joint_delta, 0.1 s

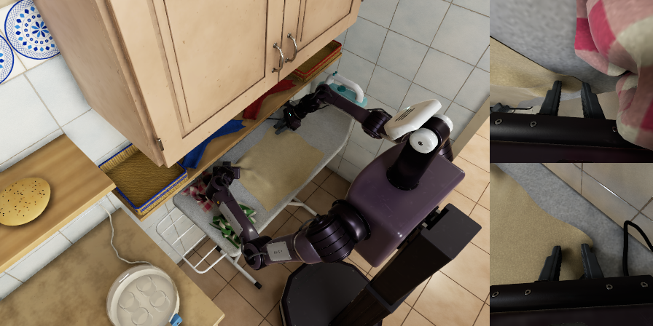R joints 52 23 -31 35 -63 -11 11, 690 -185 896, 36 57 -74, 85 -53 1, 28. L joints 28 20 -17 71 -52 -33 27, 653 135 896, 50 -45 -74, 67 75 0, 28. Torso joints 813. Base. Camera -73 606 2140, 46 -36 -81, -63 -78 -2

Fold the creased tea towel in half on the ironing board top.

R492501501508498500502498 L498499499503498495504499 B500500500
